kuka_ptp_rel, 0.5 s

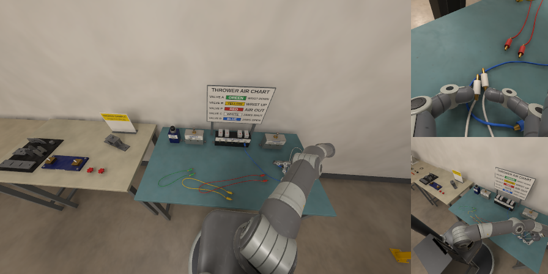R joints 35 93 -33 32 -10 134 -150, 485 -355 25, -38 59 -71, 74 66 15, 15, tips 0 -20 158, 30 122 160, 0 18 160, -30 125 157. Torso joints 870. Base. Head 6 49. Camera 18 164 916, 66 7 -75, 10 -99 0

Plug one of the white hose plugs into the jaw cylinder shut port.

PTP_REL {A1 0.68, A2 1.27, A3 0.25, A4 -1.14, A5 0.87, A6 -0.69, A7 1.25}
GRIP(15.7)
